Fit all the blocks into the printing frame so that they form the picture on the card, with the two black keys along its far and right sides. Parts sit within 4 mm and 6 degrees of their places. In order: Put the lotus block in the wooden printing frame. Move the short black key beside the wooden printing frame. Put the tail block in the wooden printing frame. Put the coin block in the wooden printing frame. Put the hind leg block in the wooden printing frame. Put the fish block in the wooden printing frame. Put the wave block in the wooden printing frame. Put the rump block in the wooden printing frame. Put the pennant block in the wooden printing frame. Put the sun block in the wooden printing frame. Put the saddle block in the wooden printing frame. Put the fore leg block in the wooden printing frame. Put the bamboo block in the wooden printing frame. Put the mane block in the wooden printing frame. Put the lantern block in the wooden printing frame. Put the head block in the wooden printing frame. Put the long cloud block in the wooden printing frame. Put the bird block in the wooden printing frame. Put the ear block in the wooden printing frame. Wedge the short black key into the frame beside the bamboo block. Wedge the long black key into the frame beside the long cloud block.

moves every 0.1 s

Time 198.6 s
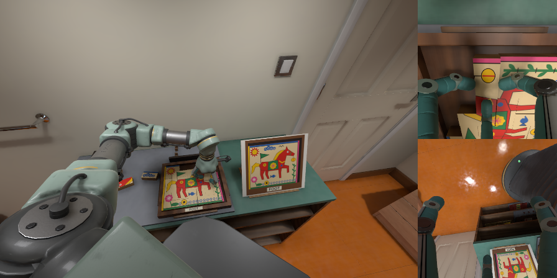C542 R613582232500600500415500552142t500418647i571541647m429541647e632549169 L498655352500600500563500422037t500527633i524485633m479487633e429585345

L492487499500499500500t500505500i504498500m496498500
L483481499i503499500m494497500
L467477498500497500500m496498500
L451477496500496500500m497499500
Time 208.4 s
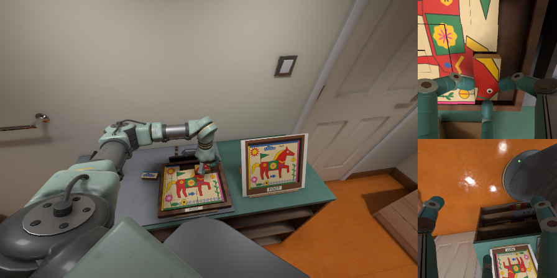C542 R613582232500600500415500552142t500418647i571541647m429541647e632549169 L496651362500600500436500577037t500527633i525485633m479488631e429587344

L499511499
L499508499
L499506498
L498504497
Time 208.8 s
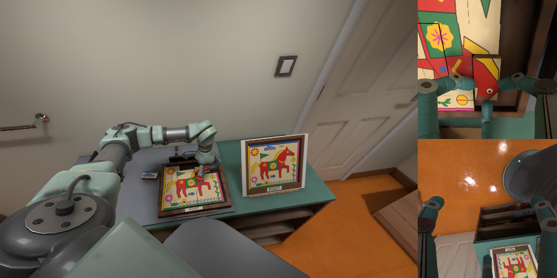C542 R613582232500600500415500552142t500418647i571541647m429541647e632549169 L496655362500600500436500577037t500527633i525485633m479488631e429589343

L498502496
L497500496
hold
hold
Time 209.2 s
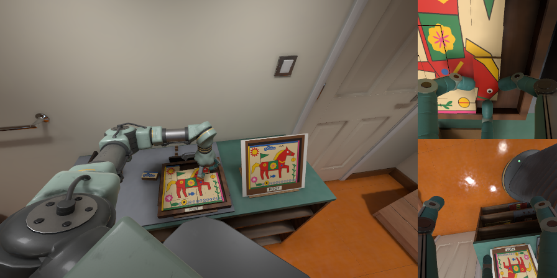C542 R613582232500600500415500552142t500418647i571541647m429541647e632549169 L496655361500600500436500577037t500527633i525485633m479488632e428589343

hold
Lt500496498i496504498m501500500
Lt500499499i499502499
L499497499t500501500i501500500m499500500
L498493499t500502500i502499500m498499500
L493486499500503500500t500504500i503498501m496498500
L484480499500508500500t500505501i503498501m495497501
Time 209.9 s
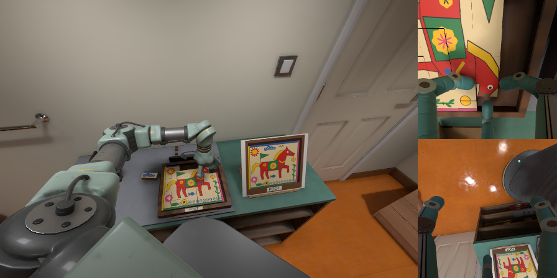C542 R613582232500600500415500552142t500418647i571541647m429541647e632549169 L495653361500600500438500578042t500530633i527484633m476487632e427588343

L467477498500516500500t500503500i502499500m495497501
L450477496500524500500
L434481496500533500500
L425487495500538500500m501500500
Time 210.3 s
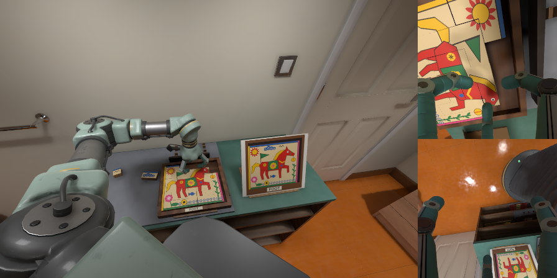C542 R613582232500600500415500552142t500418647i571541647m429541647e632549169 L478646360500600500464500593048t500532633i528484633m473484632e414580340

L419493494500541500500i499500500m500500501
L418497494500542500500m500500501
L418498494500542500500m499500500
L420499494500542500500
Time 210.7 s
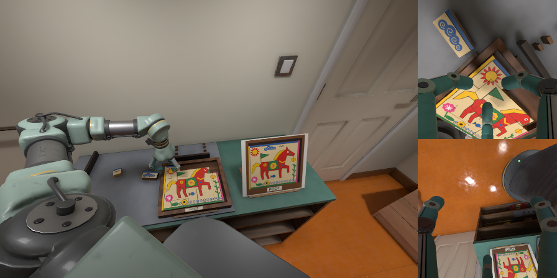C542 R613582232500600500415500552142t500418647i571541647m429541647e633549169 L450645358500600500513500599047t500532633i527484633m473484633e393569327

L426498494500539500500
L434499495500534500500
L450499496500526500500
L466499497500517500500
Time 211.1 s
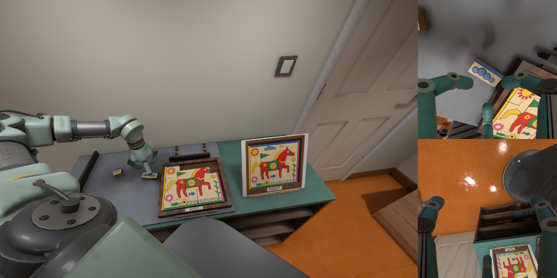C542 R614582232500600500415500552142t500418647i571541647m429541647e633549170 L429645357500600500549500587047t500532633i527484633m472484633e381558314

L483498498500509500500
hold
hold
hold
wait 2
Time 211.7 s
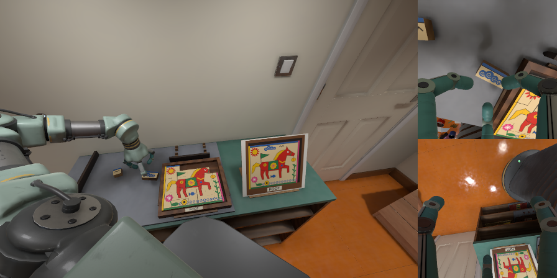C542 R614582232500600500415500552142t500418647i571541647m429541647e633549170 L426645357500600500553500585047t500532633i527484633m472484633e380556312

L501499499
hold
hold
hold
L500502499
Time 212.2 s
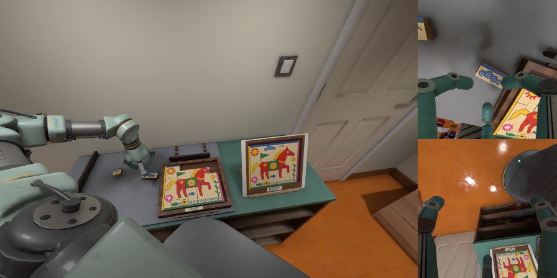C542 R614582232500600500415500552142t500418647i571541647m429541647e633549170 L426645357500600500553500585047t500532633i527484633m472484633e380557312

L500507499500501500500
L499514499
L499520500
L499523500
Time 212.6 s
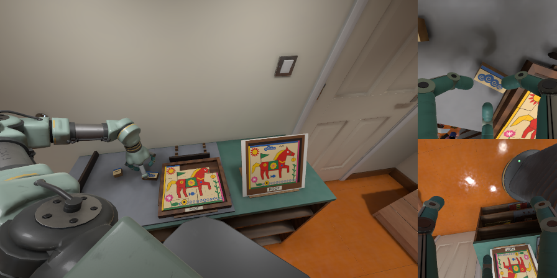C542 R614582232500600500415500552142t500418647i571541647m429541647e633549170 L426650357500600500554500584047t500532633i527484633m472484633e381558313

L500523499
L500520499
L500516499
L500511499
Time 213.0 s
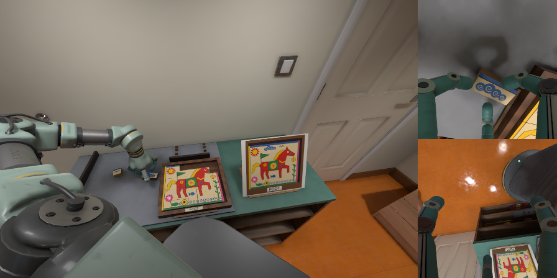C542 R614582232500600500415500552142t500418647i571541647m429541647e633549170 L426657357500600500554500584047t500532633i527484633m472484633e382561316

L500506499
L499503499
hold
hold
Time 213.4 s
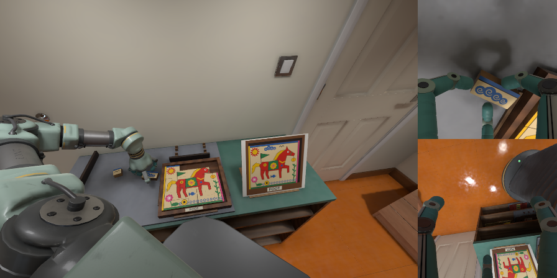C542 R613582232500600500415500552142t500418647i571541647m429541647e633549170 L426659357500600500554500584047t500532633i527484633m472484633e383562316

Lt500497500i497502500m504502500
Lt500489500i491506500m511506500
Li489507500
Lt500497500i496503500m506503500
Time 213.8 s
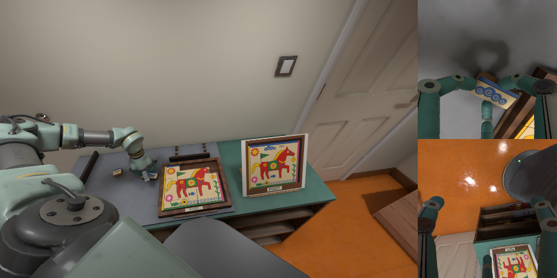C542 R613582232500600500415500552142t500418647i571541647m429541647e633549170 L426658357500600500554500584038t500527635i523487635m477486635e383562316

Lt500497497i498502497m503503496
Lt500495495i495503495m506505494
Lt500492495i493504494m507506493
Lt500493496i494503497
